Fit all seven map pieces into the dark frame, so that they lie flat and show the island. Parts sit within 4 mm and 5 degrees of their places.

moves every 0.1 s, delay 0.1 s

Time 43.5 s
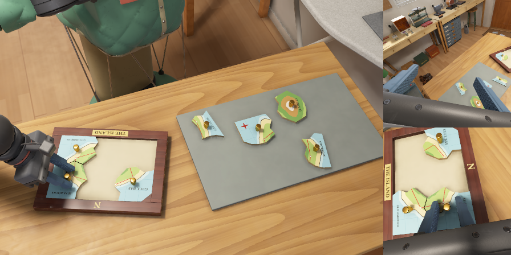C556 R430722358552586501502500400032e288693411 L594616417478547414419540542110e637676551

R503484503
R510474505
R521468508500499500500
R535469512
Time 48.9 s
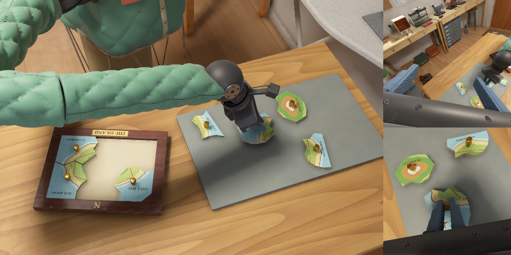C556 R543719395550587505511500401012e399638356 L595616418478546414419540542110e637676551

R471474491499521499500
R468484490499524499500
R468490489499524499500
R467493489498525499500e483490507
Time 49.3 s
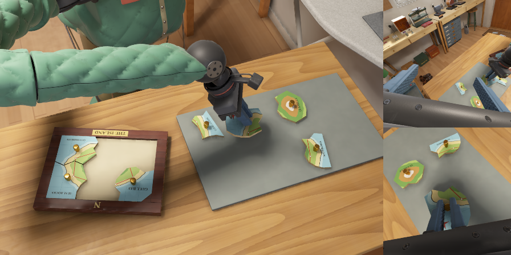C556 R531709391550585488478499402012e386629360 L595616418478546414419540542110e637676551

R467497490498525500500e487491506
R467497490498524500500e489493505
R466498490498524500500e489496503
R465499490498525499500e491495504
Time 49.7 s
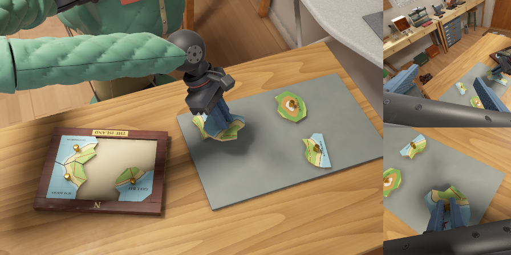C556 R520708387545585471450497414012e381626363 L595616418478546414419540542110e637676551

R465499490498525500500e492496503
R465499490499524500500e493496504
R464499491499525500500
R465498491498525501500
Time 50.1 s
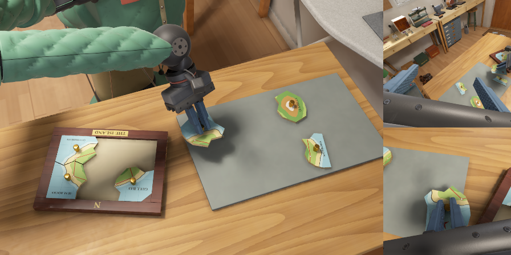C556 R505708383532583455423496437012e375624365 L595616418478546414419540542110e637676551

R465499492498524501500
R464499491498525501500e497496503
R463499491498525501500e497495503
R464498493498524501500e497497502
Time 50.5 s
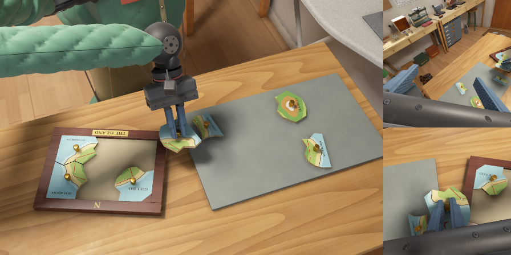C556 R491708379514582445405495468012e371622367 L595616418478546414419540542110e637676551

R463500493499525501500e496500501
R463502493499525502500e497501500
R467507494499522502500e500503498
R471512495499520501500e501507496
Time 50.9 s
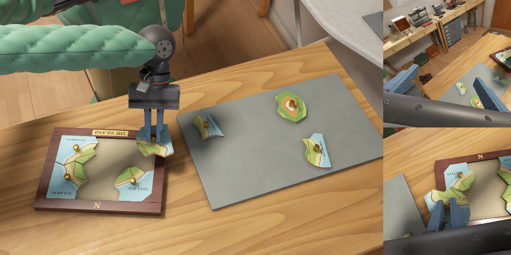C556 R474709375490581442401493507012e367621368 L595616418478546414419540542110e637676551

R480516497500513501500e505509495
R489516498500507501500
R495510500
R498503501500501500500
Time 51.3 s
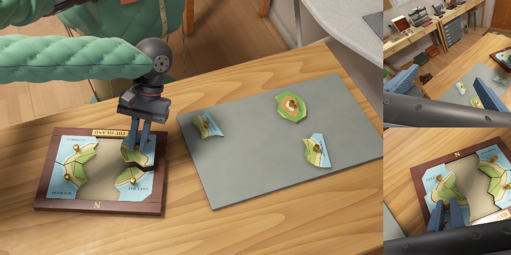C556 R467715374479580444403491523012e368624367 L595616418478546414419540542110e637676551

hold
hold
hold
hold
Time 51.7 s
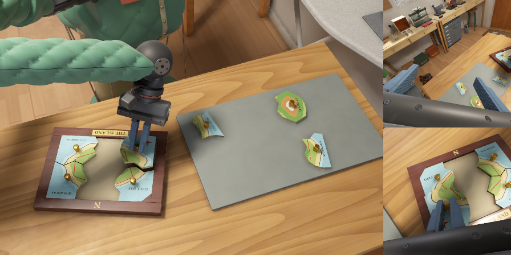C556 R467716374479580444403491524012e368624367 L595616418478546414419540542110e637676551

R498501500
R498503499
R498505499
R499505500
R499504501
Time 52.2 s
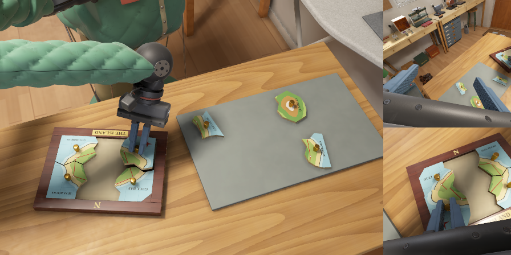C556 R467718373479580444403491524012e368625366 L595616418478546414419540542110e637676551

R499502501
R500500501
R501499502
R501499503
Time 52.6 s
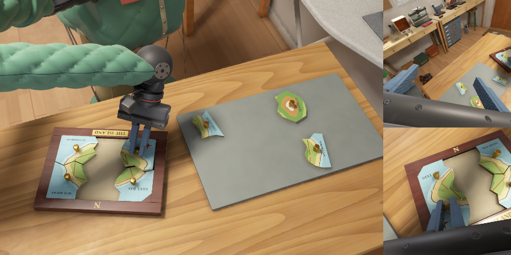C556 R467719374479580444403491524012e369626365 L595616418478546414419540542110e637676551

R501500503501500499500
R500502501503500497500
R499504500504500495500
R499505500505500494500
